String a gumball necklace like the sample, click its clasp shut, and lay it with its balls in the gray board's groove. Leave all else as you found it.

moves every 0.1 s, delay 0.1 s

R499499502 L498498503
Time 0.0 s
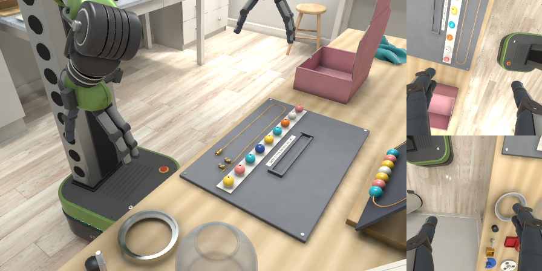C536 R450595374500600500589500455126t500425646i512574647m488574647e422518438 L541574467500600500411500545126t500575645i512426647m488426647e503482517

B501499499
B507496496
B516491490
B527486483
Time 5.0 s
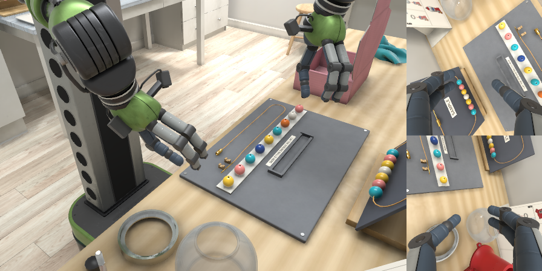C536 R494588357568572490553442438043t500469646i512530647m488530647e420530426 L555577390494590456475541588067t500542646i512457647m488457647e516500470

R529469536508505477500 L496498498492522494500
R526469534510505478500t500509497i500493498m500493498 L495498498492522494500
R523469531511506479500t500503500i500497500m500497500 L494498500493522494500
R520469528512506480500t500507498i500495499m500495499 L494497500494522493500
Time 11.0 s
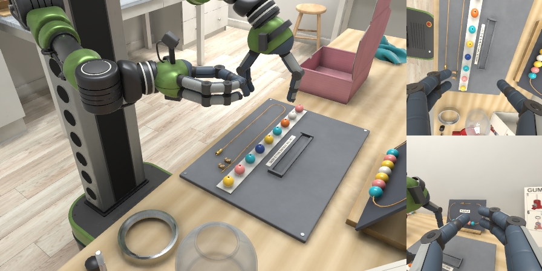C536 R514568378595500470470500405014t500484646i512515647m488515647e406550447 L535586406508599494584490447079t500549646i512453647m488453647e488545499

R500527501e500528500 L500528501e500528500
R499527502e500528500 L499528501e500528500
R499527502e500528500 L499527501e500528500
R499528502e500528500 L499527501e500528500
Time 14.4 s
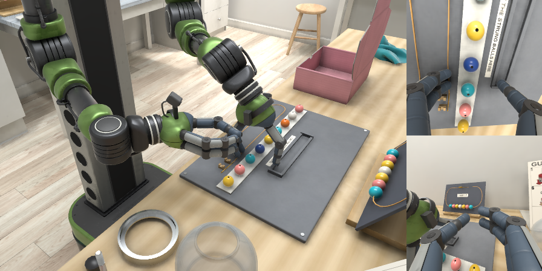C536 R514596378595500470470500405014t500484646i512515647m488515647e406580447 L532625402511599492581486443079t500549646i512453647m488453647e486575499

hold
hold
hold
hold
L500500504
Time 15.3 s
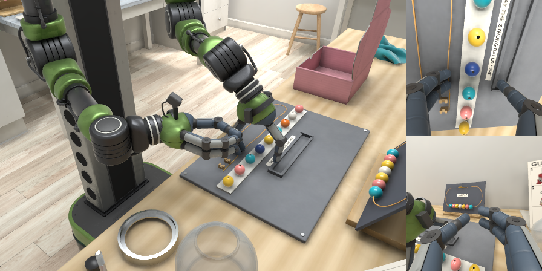C536 R514596378595500470470500405014t500484646i512515647m488515647e406580447 L533625405511599492581486444080t500549646i512452647m488452647e486576501

L508501521
L508501521
L509501521
L509501520
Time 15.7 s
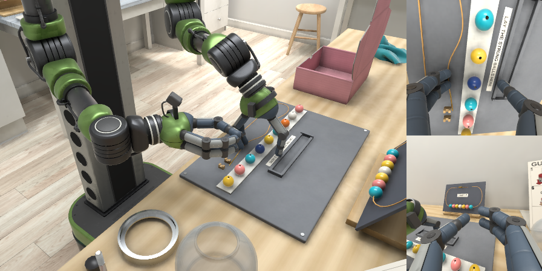C536 R514596378595500470470500405014t500484646i512515647m488515647e406580447 L536625411511599492581486443080t500549646i512452646m488452647e485577506

L510501518
L508501514
L505501509
L502501505
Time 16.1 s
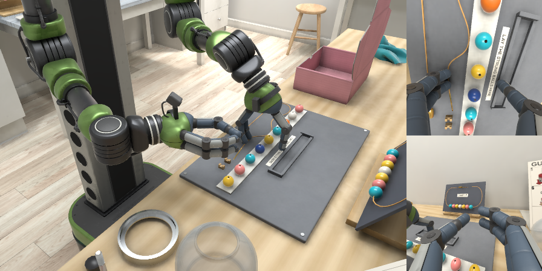C536 R514596378595500470470500405014t500484646i512515647m488515647e406580447 L539625416511599492581486444080t500549646i512452646m488452647e485578510

hold
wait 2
L500497501t500493495i500509494m500508494
L500493501501500500500t500489490i500512489m500512489
L499487501501500501500t500487486i500514485m500514485
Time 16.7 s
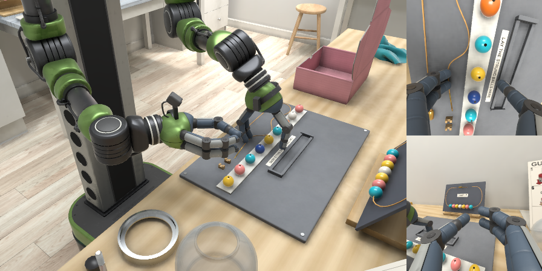C536 R514596378595500470470500405014t500484646i512515647m488515647e406580447 L539626417511599492581486444076t500547645i512454646m488454646e485578511

L498484500t500488488i500512489m500512489
L496482499501501502500t500488492i500511494m500511494
L494481498502501502500t500489497i500510498m500510498
L489483496502501503500t500490499i500512500m500513500
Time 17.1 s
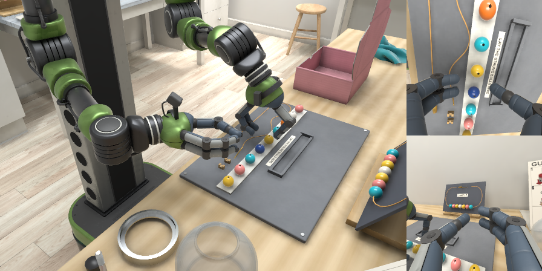C536 R514596378595500470470500405014t500484646i512515647m488515647e406580447 L539621417510599493581488443043t500531630i512471631m488471631e485578510

L484486493502500503500t500488500i500511500m500512500
L479492492502500503500t500494497i500504498m500504498
L478497492502500503500t500498500i500503500m500503500
L477502492502500503500t500496498i500503499m500503499
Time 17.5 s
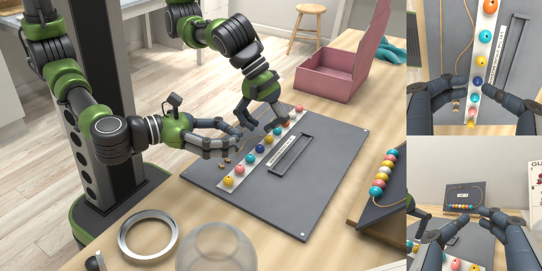C536 R514596378595500470470500405014t500484646i512515647m488515647e406580447 L534616415507600495581492443018t500518629i512483630m488483631e486578507

L478505492502500503500t500489495i500509497m500510497
L481508494t500499500i500501500m500501500
L484510496502500502500t500494497i500506498m500506498
L488511499t500504504i500497502m500497502
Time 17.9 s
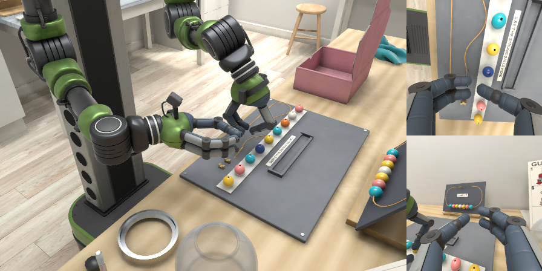C536 R514596378595500470470500405014t500484646i512515647m488515647e406580447 L527618412504600498582496442006t500512626i512488629m488489629e485577505

L490511500501500502500
L493510501i500497502
L495510502501501502500
L497509503
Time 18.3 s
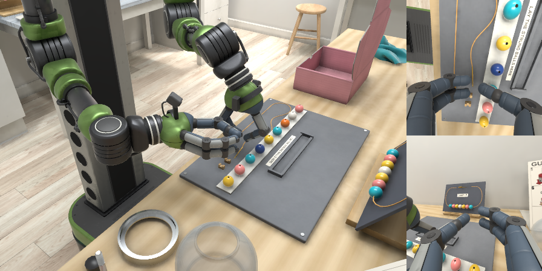C536 R514596378595500470470500405014t500484646i512515647m488515647e406580447 L523622411502600499582498442012t500515629i512486630m488487630e484577504

L498507503
L499504502
hold
hold
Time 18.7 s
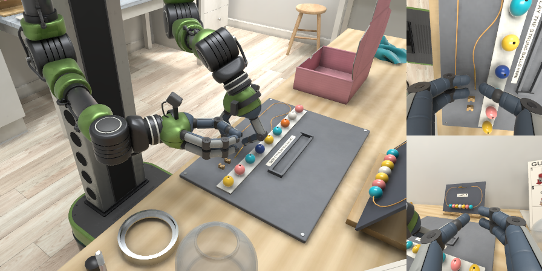C536 R514596378595500470470500405014t500484646i512515647m488515647e406580447 L522624412501600500581500442012t500516630i512486631m488486631e484577505

hold
L500506501
L500512502500500501500
L500516502
L500514502
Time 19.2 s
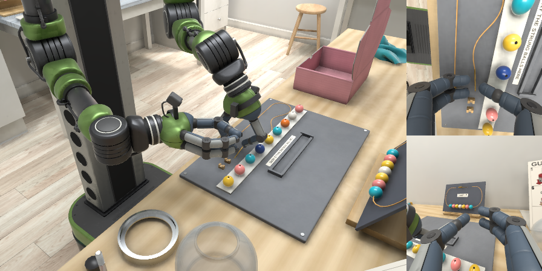C536 R514596378595500470470500405014t500484646i512515647m488515647e406580447 L522626412500600500581500442012t500516630i512486631m488486631e484577505

hold
hold
hold
L499500501
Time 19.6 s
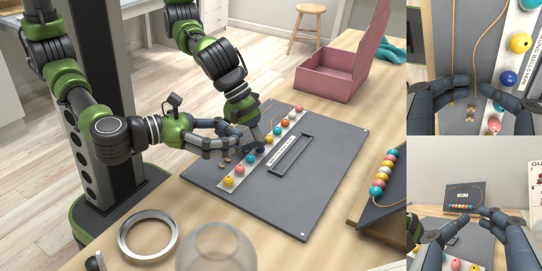C536 R514596378595500470470500405014t500484646i512515647m488515647e406580447 L523630412500600500581500442012t500516630i512486631m488486631e484577505

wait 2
L500500500
L500501500
L500502500
L500503501
L500504501
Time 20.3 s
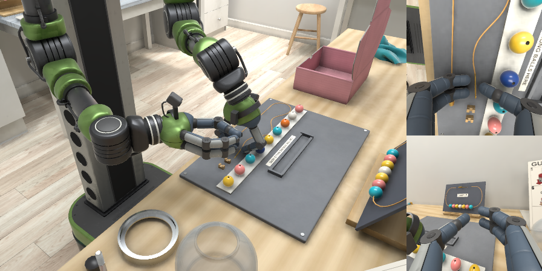C536 R514596378595500470470500405014t500484646i512515647m488515647e406580447 L523630412500600500581500442012t500516630i512486631m488486631e484577505

L500504501
L499504501
L499499501
hold
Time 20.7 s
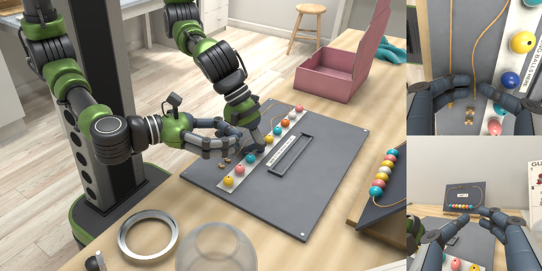C536 R514596378595500470470500405014t500484646i512515647m488515647e406580447 L523631412500600500581500442012t500515629i512486631m488486631e484577505

hold
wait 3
Lt500495500i500505500m500505500
hold
Lt500495500i500505500m500505500
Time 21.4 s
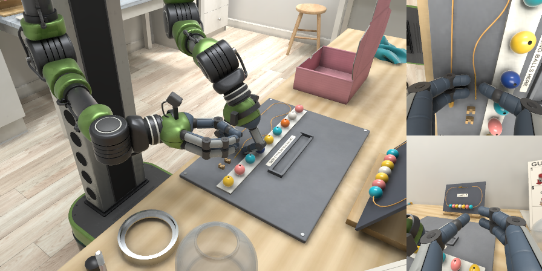C536 R514596378595500470470500405014t500484646i512515647m488515647e406580447 L522631412500600500581500442011t500515630i512486631m488487631e484577505

Lt500495500i500505500m500505500
Lt500495500i500505500m500505500
L500500501t500497500i500502500m500502500
Lt500498499i500502499m500502499
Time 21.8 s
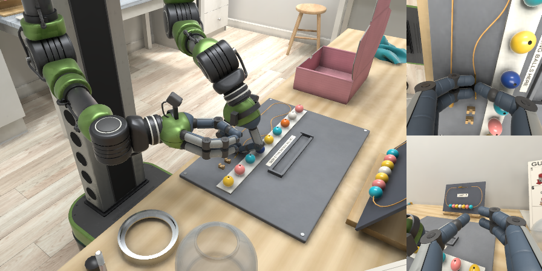C536 R514596378595500470470500405014t500484646i512515647m488515647e406580447 L522631412500600500581500442000t500508629i512493631m488493631e484577505

L500501501t500497498i500503499m500503499
hold
Li500502499m500502499
Li500502499
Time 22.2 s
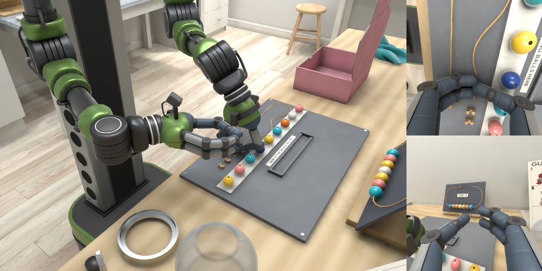C536 R514596378595500470470500405014t500484646i512515647m488515647e406580447 L523631412500600500581500442000t500506628i512495630m488495630e484577505

hold
hold
L500496501
L500493501
L500489501
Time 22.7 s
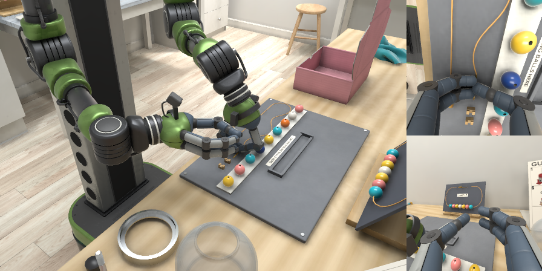C536 R514596378595500470470500405014t500484646i512515647m488515647e406580447 L523631412500600500581500442000t500506629i512495630m488495630e484577505

L499488501
L499487501
L499485501
L500479502501500498500
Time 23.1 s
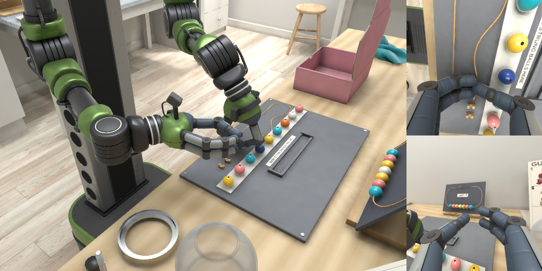C536 R514596378595500470470500405014t500484646i512515647m488515647e406580447 L523628412500600500581500442000t500506629i512495630m488495630e484577505

L502473503502501495500
L503472503504502489500
L504476504506503484500
L504481504508504480500
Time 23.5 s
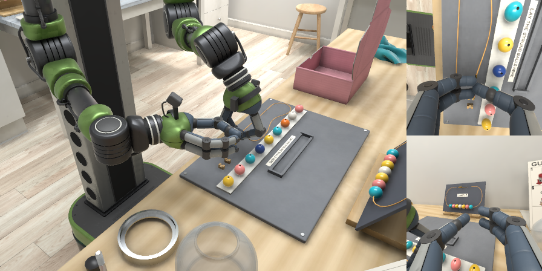C536 R514596378595500470470500405014t500484646i512515647m488515647e406580447 L523620412505600502581497441000t500506629i512495630m488495630e484577505

L506483505509504478500
L507485506510505477500
L507486507510506478500
L508487507510507478500
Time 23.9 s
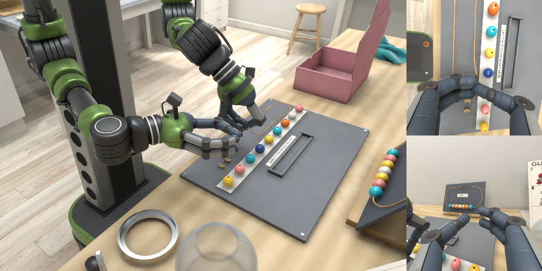C536 R514596378595500470470500405014t500484646i512515647m488515647e406580447 L526614414528595510576485436000t500506629i512495630m488495630e482577504

L509488507510507479500
L510489508510507479500
L510490508511508479500
L510490509511509480500
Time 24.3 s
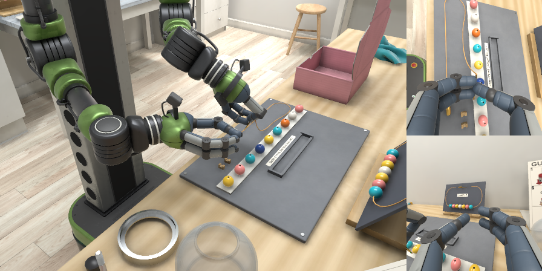C536 R514596378595500470470500405014t500484646i512515647m488515647e406580447 L529610416551584517565475429000t500506629i512495630m488495630e480577504

L511491508511509480500
L511492509511509481500
L512493509512510480500
L512494510512510481500
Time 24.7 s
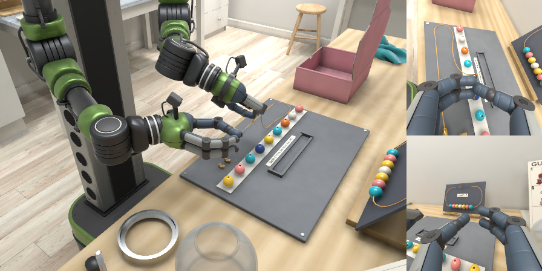C536 R514596378595500470470500405014t500484646i512515647m488515647e406580447 L533607419571567521551471419000t500506629i512495630m488495630e479578507

L512495510512511481500
L512497511512511482500
L513498511512511482500
L514499511512511482500
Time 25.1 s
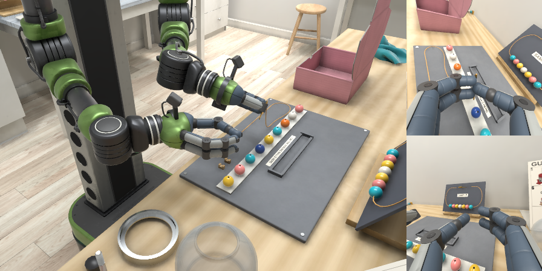C536 R514596378595500470470500405014t500484646i512515647m488515647e406580447 L538605421586548519535473410000t500506629i512495630m488495630e478579513

L514500511513511482500
L513502511513512483500
L513503510513512483500
L513505510513512483500
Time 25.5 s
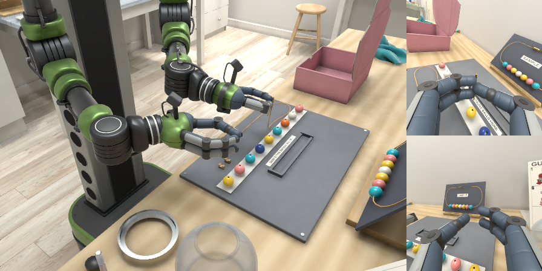C536 R514596378595500470470500405014t500484646i512515647m488515647e406580447 L543604424596527513518482403000t500506629i512495630m488495630e478580519

L513508510513512483500
L512513510512511485500
L511519510510509488500
L508524507507506492500
